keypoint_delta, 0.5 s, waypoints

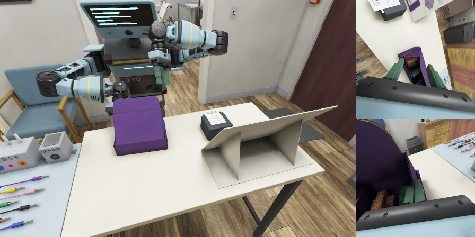R -286 521 606, 11 37 -92, -99 4 -10, 2. L -74 354 702, 9 84 -53, -40 -46 -80, 60. Base. Camera 618, -2 62 78, 100 2 0

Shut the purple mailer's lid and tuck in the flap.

R500500500495501499504501500 L462500429489522522442514540 B500500500
